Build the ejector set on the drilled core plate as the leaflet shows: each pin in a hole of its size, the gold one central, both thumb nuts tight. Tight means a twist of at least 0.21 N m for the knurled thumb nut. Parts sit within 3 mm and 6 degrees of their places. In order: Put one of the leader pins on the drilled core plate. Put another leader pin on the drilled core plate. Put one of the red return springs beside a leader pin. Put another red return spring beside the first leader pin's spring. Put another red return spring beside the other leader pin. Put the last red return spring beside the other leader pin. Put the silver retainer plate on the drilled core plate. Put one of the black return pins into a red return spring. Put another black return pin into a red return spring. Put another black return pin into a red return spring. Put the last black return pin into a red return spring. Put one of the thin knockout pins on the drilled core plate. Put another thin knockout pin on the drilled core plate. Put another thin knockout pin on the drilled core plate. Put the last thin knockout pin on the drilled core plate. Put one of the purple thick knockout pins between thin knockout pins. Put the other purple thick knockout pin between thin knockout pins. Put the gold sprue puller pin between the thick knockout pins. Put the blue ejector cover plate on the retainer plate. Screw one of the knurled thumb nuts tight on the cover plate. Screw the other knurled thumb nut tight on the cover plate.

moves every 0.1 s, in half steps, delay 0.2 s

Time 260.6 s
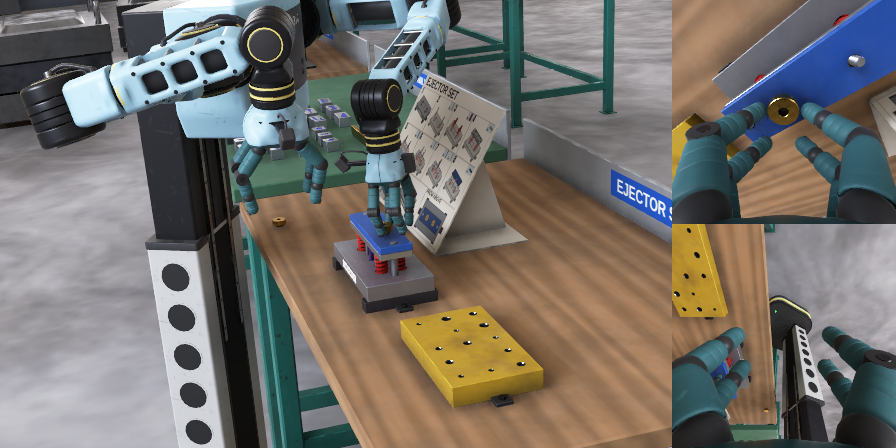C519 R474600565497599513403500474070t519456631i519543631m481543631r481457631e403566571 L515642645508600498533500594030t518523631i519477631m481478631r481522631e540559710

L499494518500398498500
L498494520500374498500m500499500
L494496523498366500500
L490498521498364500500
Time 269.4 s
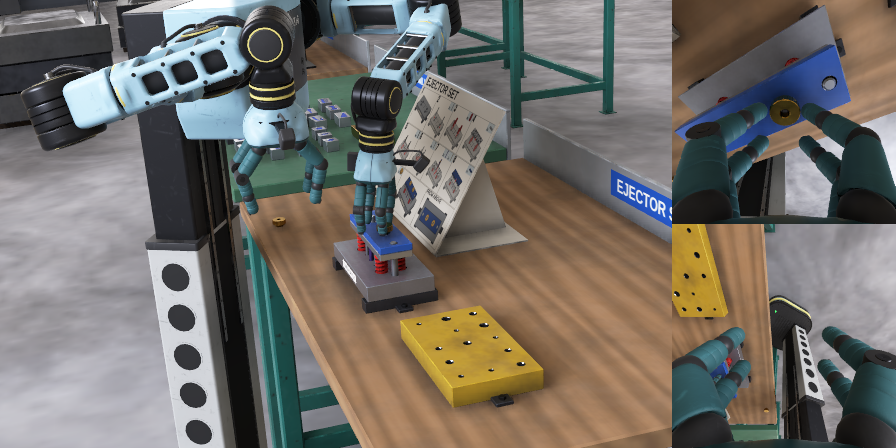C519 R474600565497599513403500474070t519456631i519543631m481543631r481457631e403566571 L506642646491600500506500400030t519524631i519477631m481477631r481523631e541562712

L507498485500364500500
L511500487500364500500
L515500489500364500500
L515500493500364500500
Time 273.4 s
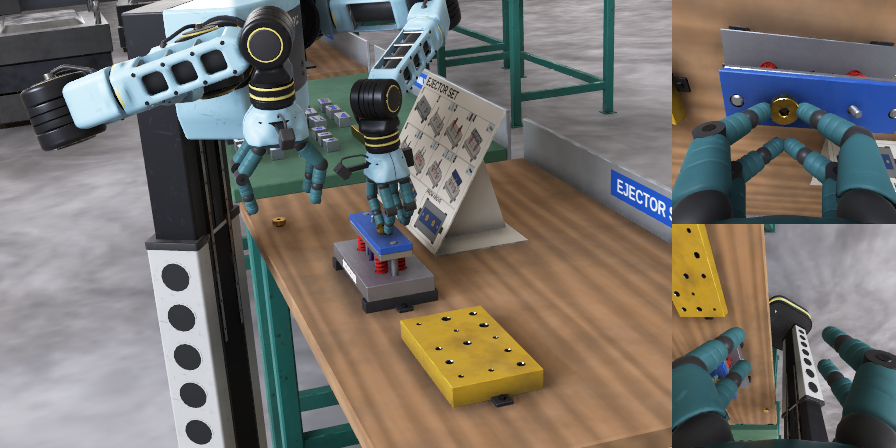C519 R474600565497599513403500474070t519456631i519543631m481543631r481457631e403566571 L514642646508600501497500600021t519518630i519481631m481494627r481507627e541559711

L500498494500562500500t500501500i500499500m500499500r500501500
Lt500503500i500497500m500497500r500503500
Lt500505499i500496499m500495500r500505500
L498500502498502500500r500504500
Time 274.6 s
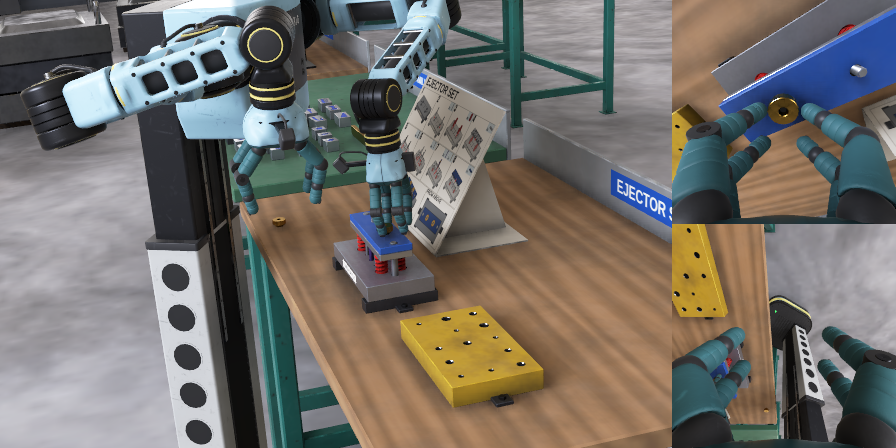C519 R474600565497599513403500474070t519456631i519543631m481543631r481457631e403566571 L515642646508600500498500600030t518523631i519477631m481478631r481522631e541559711

L492498521500364500500m500499500r500501500
L487498519500364498500
L485498517500364498500
L483500513500364500500
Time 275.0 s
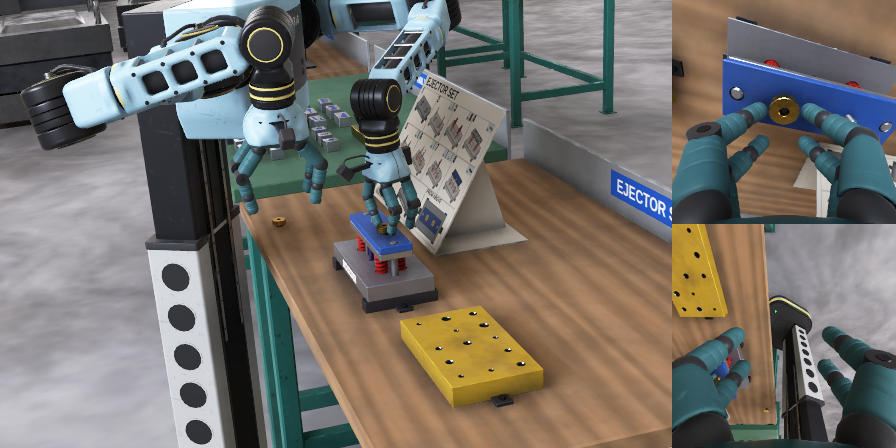C519 R474600565497599513403500474070t519456631i519543631m481543631r481457631e403566571 L514642649506600505437500577030t518523631i519477631m481477631r481523631e541560711

L481500512500362500500
L481500508500362500500e500502500
L478500504500362500500
L480500500500364500500
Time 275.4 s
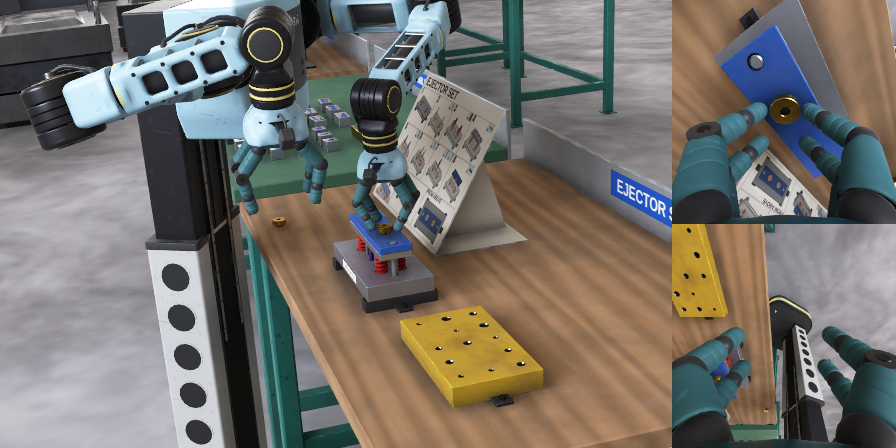C519 R474600565497599513403500474070t519456631i519543631m481543631r481457631e403566571 L511642651501600508401500511030t518523631i519477631m481477631r481523631e541561711

L480500496500364500500
L481498491500364500500
L483498489500364500500
L487498487500364500500
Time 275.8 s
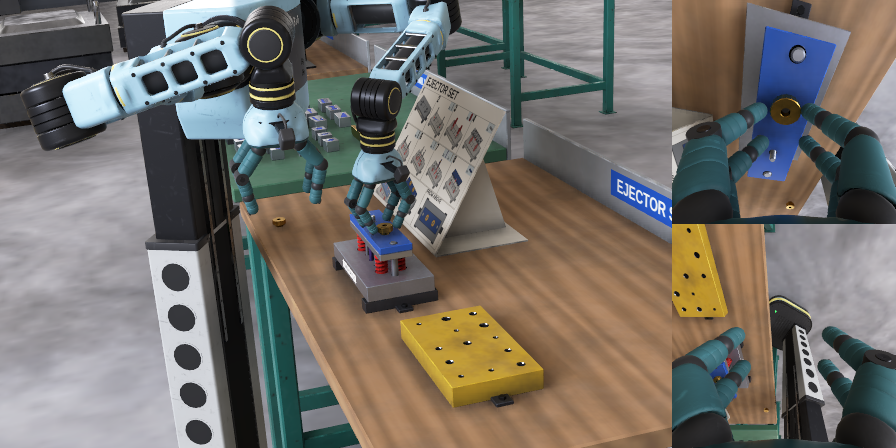C519 R474600565497599513403500474070t519456631i519543631m481543631r481457631e403566571 L507642649494600506427500431030t518523631i519477631m481477631r481523631e541562711

L491500485500364500500
L495500482500364500500
L499498482500362500500
L501498482500362500500
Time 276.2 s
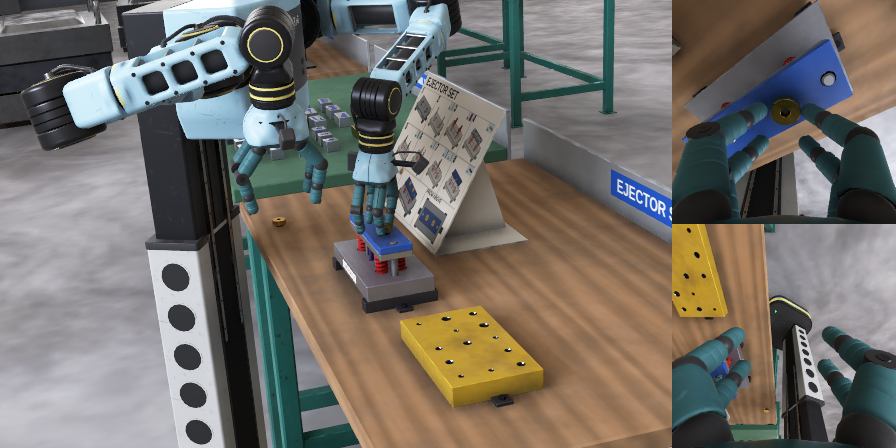C519 R474600565497599513403500474070t519456631i519543631m481543631r481457631e403566571 L506642646492600501495500400030t518523631i519477631m481477631r481523631e541562712

L505498484500362500500
L507500485500364500500
L511500487500364498500
L513500491500364498500e498490494
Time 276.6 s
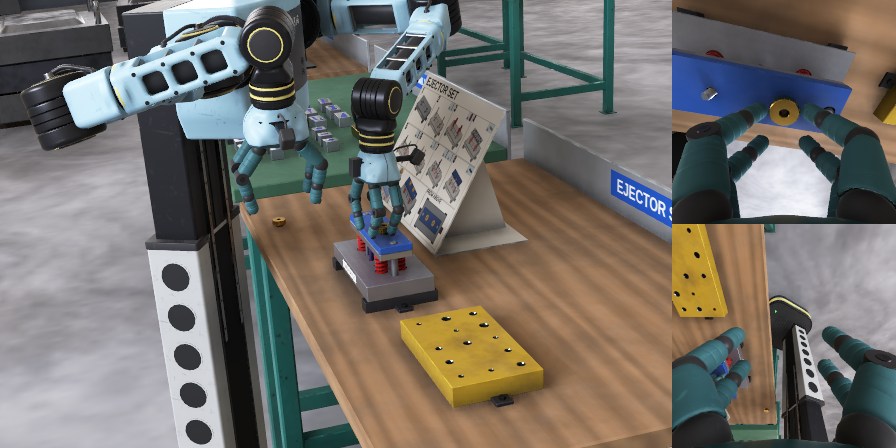C519 R474600565497599513403500474070t519456631i519543631m481543631r481457631e403566571 L507642644493600495559501419030t518523631i519477631m481477631r481523631e541562712

L518498495500364498500e498486496
L518498499498364500500
L518500501498362500500
L518498505500362500500
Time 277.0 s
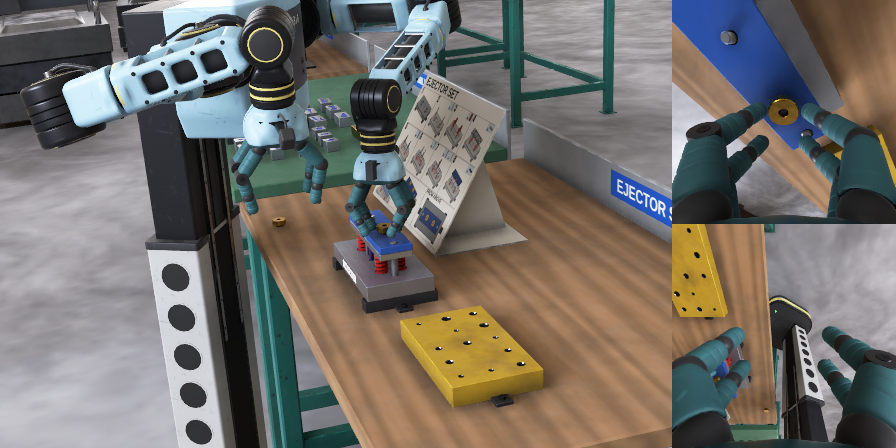C519 R474600565497599513403500474070t519456631i519543631m481543631r481457631e403566571 L509642642499600492599500483030t518523631i519477631m481477631r481523631e541560711

L519498509500362500500
L515498509500384500500t500495500i500505500m500505500r500495500
L509500507500422498500
L500500504500486500500t500495500i500505500m500505500r500495500
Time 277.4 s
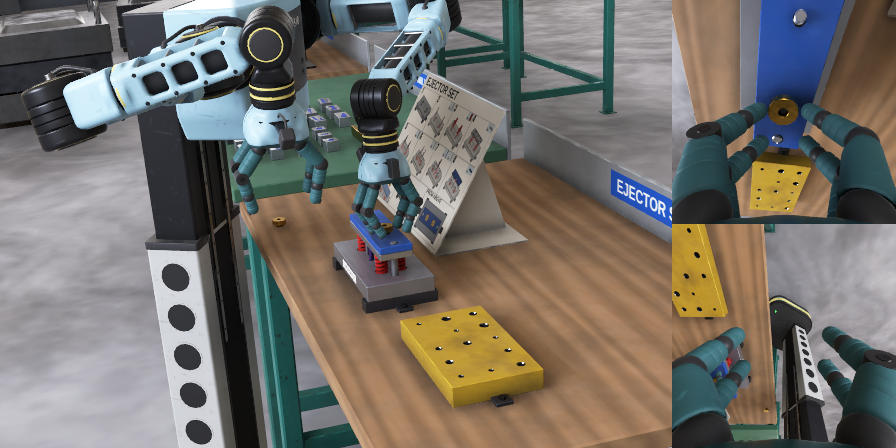C519 R474600565497599513403500474070t519456631i519543631m481543631r481457631e403567571 L513642643504600493583500555029t518522631i519478631m481477631r481523631e541560711

L490500499500558500500t500499499i500502499m500502499r500498499
L484500495500612500500t500496498i500508497m500507497r500493497
L480500496500638500500t500492497i500515495m500512496r500488496
L478498500500646500500t500490497i500517494m500514495r500486495
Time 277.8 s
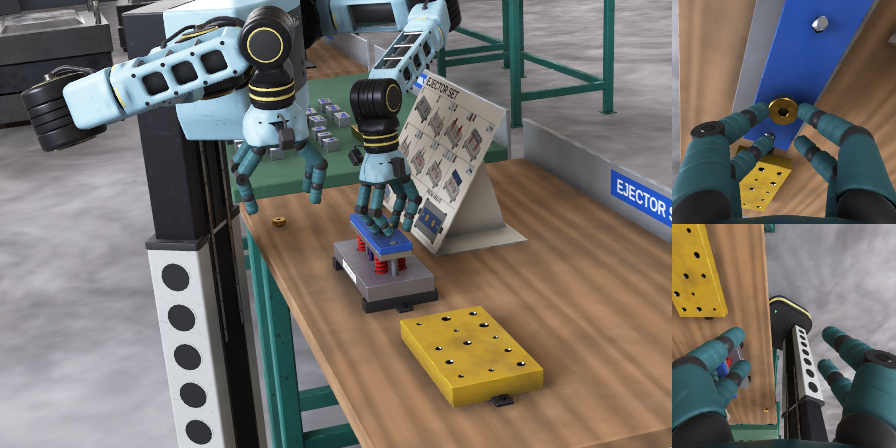C519 R474600565497599513403500474070t519456631i519543631m481543631r481457631e403567571 L512642642503600493590500544023t518519631i519480631m481483630r481517630e541560711

L478498504500646500500m500510496r500490496e500498500
L479498510500646500500t500489497i500517494
L481498514500646500500
L483498517500646500500m500503499
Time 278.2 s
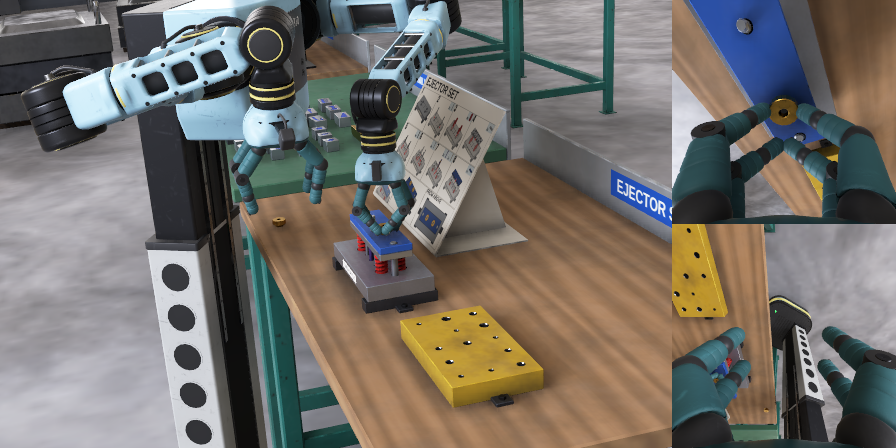C519 R474600565497599513403500474070t519456631i519543631m481543631r481457631e403566571 L508642642497600493593500464021t518518630i519481631m481493627r481507627e541561711

L485498519500646502500
L490500523500646502500
L494500525500646502500
L498498524500646500500
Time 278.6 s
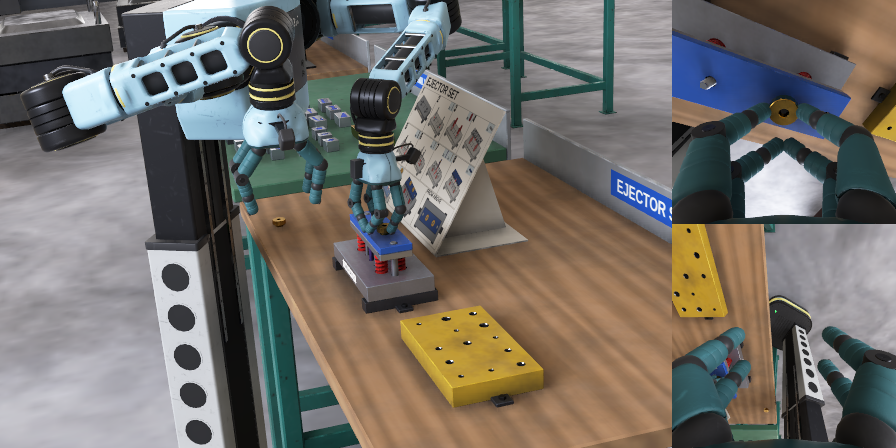C519 R474600565497599513403500474070t519456631i519543631m481543631r481457631e403566571 L506643645492600498528500404021t518518631i519481631m481493627r481507626e541562711

L502498524500646500500
L506498524500646500500
L510500521500646500500
L514500519500646500500
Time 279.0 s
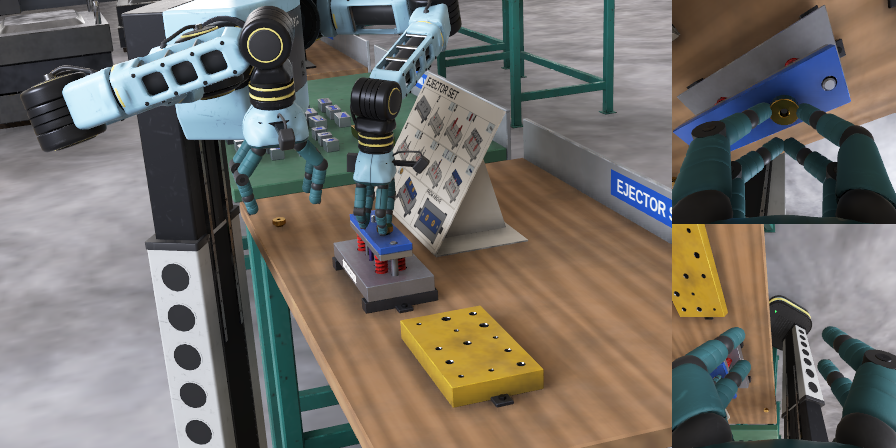C519 R474600565497599513403500474070t519456631i519543631m481543631r481457631e403566571 L506642648492600504457500410021t518518631i519481631m481493627r481507626e541562712

L517500517500646500500
L519498513500646500500t500490496i500515494m500502499r500498499
L521498508500646500500e498490494
L522498502500646500500e495488490
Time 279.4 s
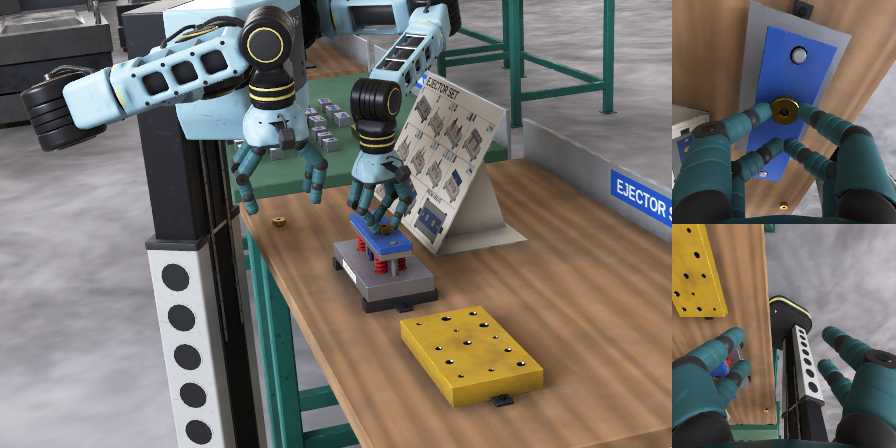C519 R474600565497599513403500474070t519456631i519543631m481543631r481457631e403566571 L509643650497600508405500470021t518518631i519482631m481493627r481507627e541562712

L522500498500646500500e495488490
L520500494500646500500t500489496i500516494m500503499r500497499
L517498491500646500500
L513498487500646500500
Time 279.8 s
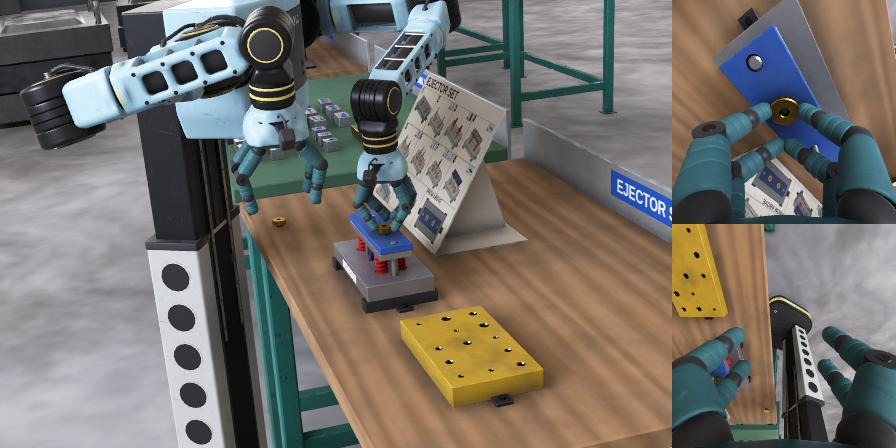C519 R474600565497599513403500474070t519456631i519543631m481543631r481457631e403566571 L512643650504600507413500550021t519519631i519482631m481493627r481507627e541560711

L511498485500646500500
L507498483498646500500
L503498482498646500500
L499498486500622500500t500494498i500508497m500502499r500498499
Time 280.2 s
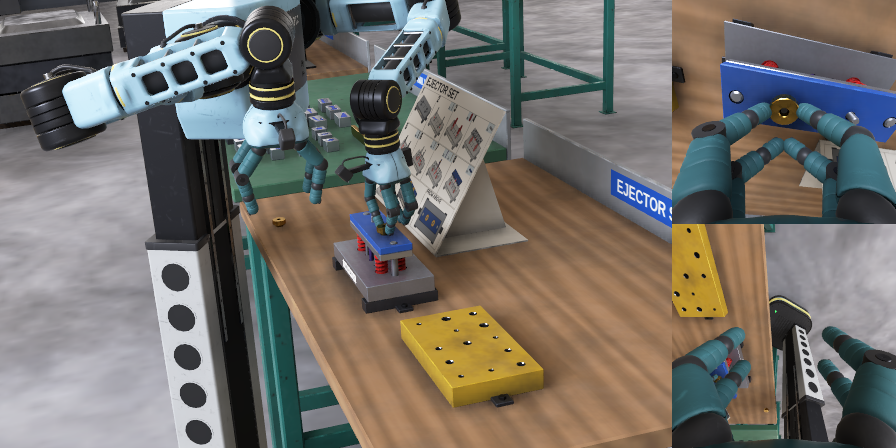C519 R474600565497599513403500474070t519456631i519543631m481543631r481457631e403566571 L514643647508600502477500597021t519518630i519482631m481493627r481507627e540559710

L499498490500582500500t500501500i500501500m500500499r500500499
L500498496500542500500t500502500i500498500m500498500r500502500
Lt500505500i500497500m500496501r500504501
L498500502i500497500m500496501r500504501
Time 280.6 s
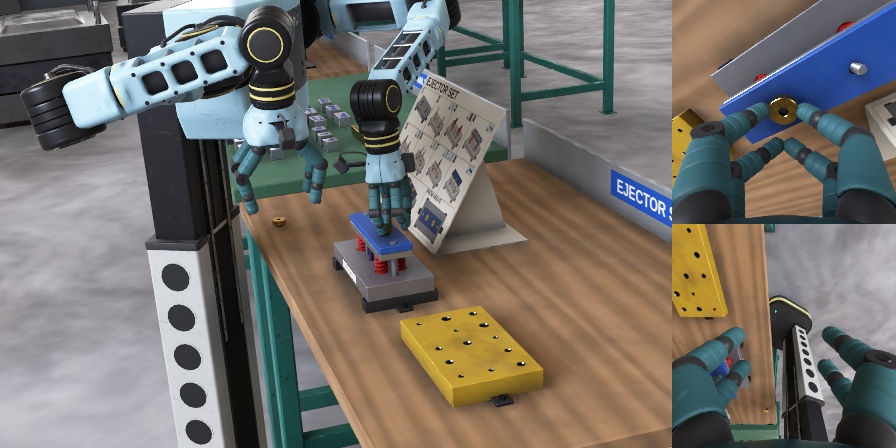C519 R474600565497599513403500474070t519456631i519543631m481543631r481457631e403566571 L514643645508600498532500595024t519520631i519479631m481493627r481508627e540559710

Lt500502500
Lm500492502r500508502
Lm500490503r500510503
Lm500490503r500510503
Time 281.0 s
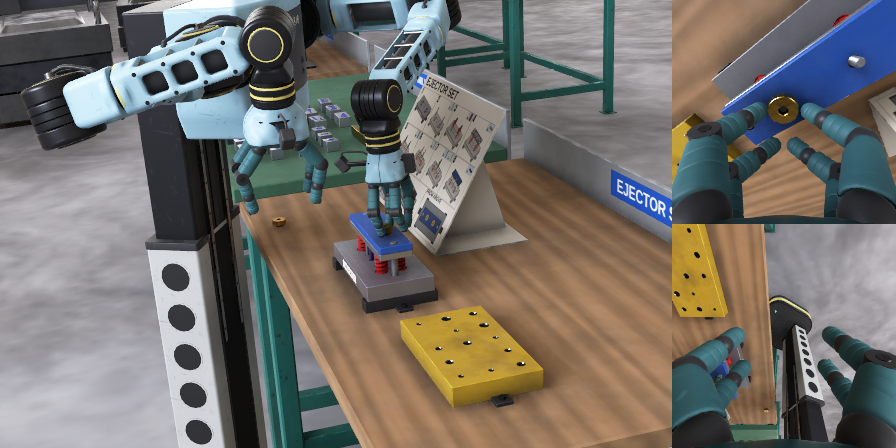C519 R474600565497599513403500474070t519456631i519543631m481543631r481457631e403566571 L514643645508600497534500594030t519523630i519477631m481488628r481512628e541559710

Lm500493502r500507502
L498498506500478500500m500495501
L499498512500436498500r500503501
L499498518500398498500
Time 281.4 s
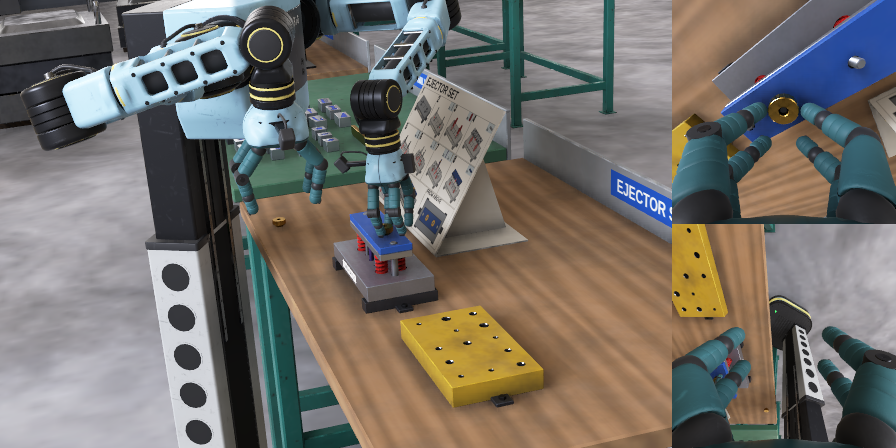C519 R474600565497599513403500474070t519456631i519543631m481543631r481457631e403566571 L514643645508600498532500595030t519523630i519477631m481478631r481522631e541559710

L498500520500374498500
L494500523500366500500t500501501
L492500521498364500500
L487498519500364500500e500504500
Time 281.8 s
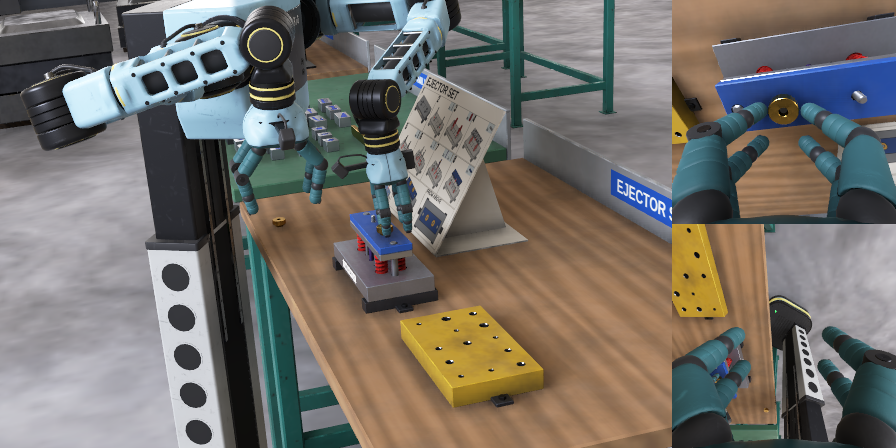C519 R474600565497599513403500474070t519456631i519543631m481543631r481457631e403566571 L514643648508600504461500592031t519524631i519477631m481477631r481523631e541560710

L485498517500364500500e500500500
L483498513500364500500
L481500512500364498500
L479500508500364498500
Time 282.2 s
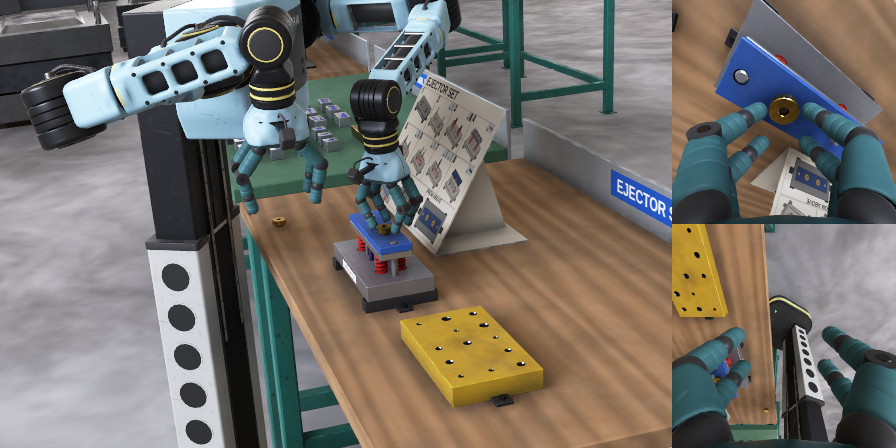C519 R474600565497599513403500474070t519456631i519543631m481543631r481457631e403566571 L512643650504600507412500548031t519524631i519477631m481477631r481523631e541560711

L478500504500364500500
L480498500500362500500
L482498495500362500500
L483500491500362500500
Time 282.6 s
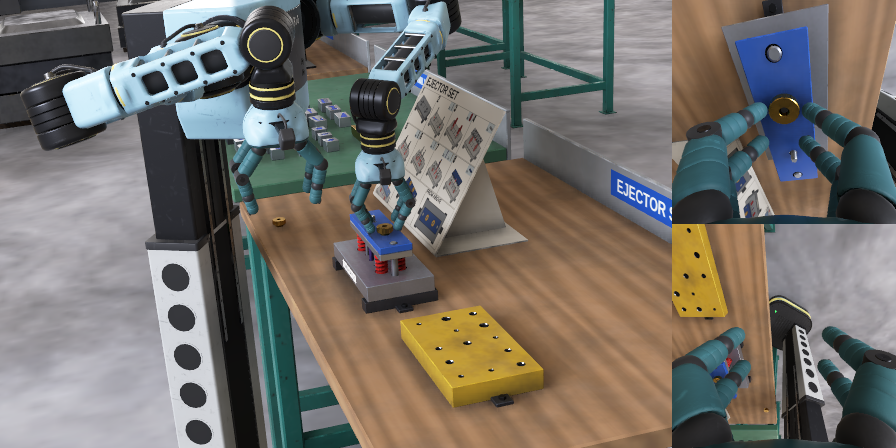C519 R474600565497599513403500474070t519456631i519543631m481543631r481457631e403566571 L508643651497600508407500464031t519524631i519477631m481477631r481523631e541561711

L483500487500364500500
L487500485500364500500
L489498485500364500500
L493498485500364500500
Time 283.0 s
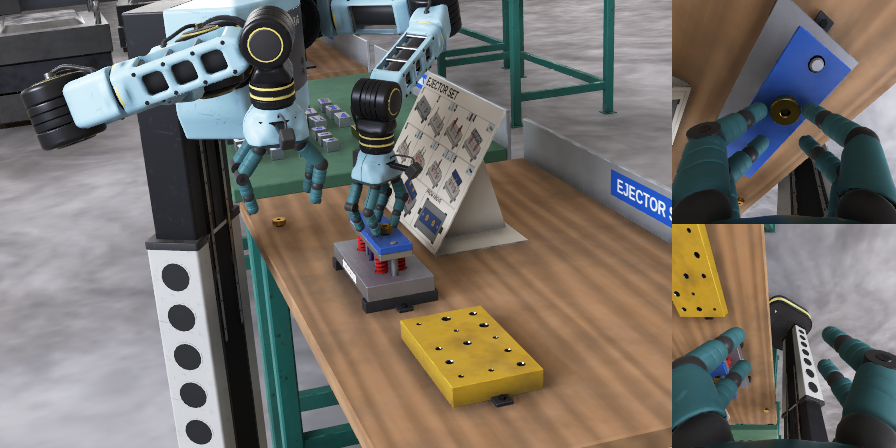C519 R474600565497599513403500474070t519456631i519543631m481543631r481457631e403566571 L506643648493600505450500414031t519524631i519477631m481477631r481523631e541563712

L497498484500364500500
L501500484500364500500e498494494
L505500484500362498500
L509500485500362498500
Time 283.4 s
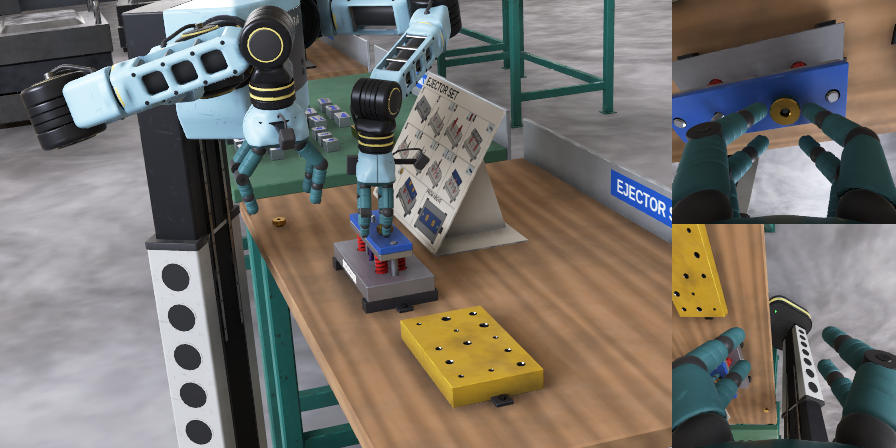C519 R474600565497599513403500474070t519456631i519543631m481543631r481457631e403566571 L506643645492600498533501406031t519524631i519477631m481477631r481523631e541563712

L511498487500362498500
L515498491498364500500
L517498493498364500500
L518500499498364500500
